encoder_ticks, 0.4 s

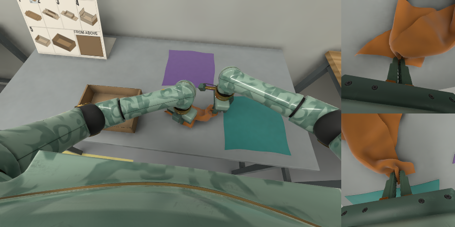R joints 55 29 -77 83 86 -96 -8, 458 -156 805, -2 -1 -100, 100 1 -2, 10. L joints 44 8 -71 84 75 -109 74, 386 -6 800, 0 -2 -100, -47 -88 2, 4. Torso joints 383. Base. Head 7 63. Camera 114 7 1399, 45 5 -89, 12 -99 0
2679,2373,1168,2993,3026,961,1958,10,2548,2139,1236,3005,2897,806,2890,4,383,0,0,2048,2126,2765

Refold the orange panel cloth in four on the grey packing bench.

2678,2373,1168,2993,3026,961,1958,5,2574,2159,1242,3058,2956,738,2923,0,383,0,0,2048,2126,2765
